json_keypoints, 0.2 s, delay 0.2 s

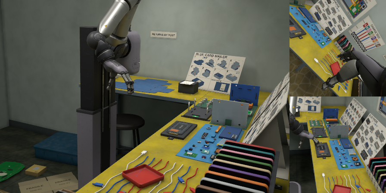R 272 -439 253, 0 0 -100, 100 0 0, 81, tips 13 -10 103, 18 89 104, 3 90 105, -11 90 102. Base. Camera 831 -1452 515, -40 89 -24, 91 42 4
{"arm": {"points": [272.9, -439.2, 372.6, 222.2, -439.0, 252.8, 322.8, -439.1, 252.4], "thumb": [12.5, -10.3, 103.3], "index": [17.8, 89.0, 104.3], "middle": [3.3, 89.6, 105.3], "ring": [-10.6, 89.9, 102.2]}, "base": [0.0, 0.0, 0.000]}

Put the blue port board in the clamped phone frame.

{"arm": {"points": [270.6, -439.2, 373.3, 220.2, -438.9, 253.3, 320.8, -439.0, 253.2]}, "base": [31.4, -0.2, -0.022]}
